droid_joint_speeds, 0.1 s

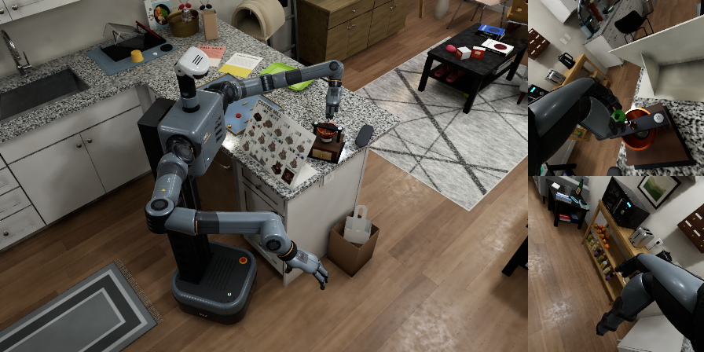R joints 51 92 -51 98 86 -51 20, 627 -446 314, 0 0 -100, 100 7 0, 96, tips 16 -13 122, 29 106 123, 6 107 124, -18 107 121. L joints 28 65 1 69 98 -104 -80, 517 512 242, 0 -1 -100, -20 98 -1, 21, tips 17 -27 123, 25 -66 125, 6 -64 125, -13 -42 57. Torso joints 841. Base. Camera 739 -1152 1494, -23 66 -71, 95 30 -2

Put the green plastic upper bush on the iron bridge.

[0.00, 0.00, 0.00, 0.00, 0.00, 0.00, 0.00, 0.00, 0.000, 0.000, 0.000, 0.000, 0.000, 0.000, 0.000, 0.000, 0.000, 0.000, 0.000, 0.000, 0.18, -0.05, -0.08, -0.28, 0.01, -0.12, -0.07, 0.93, 0.000, 0.000, 0.000, 0.000, 0.000, 0.000, 0.000, 0.000, 0.000, 0.000, 0.000, 0.000, 0.000, 0.000, 0.000, 0.00]
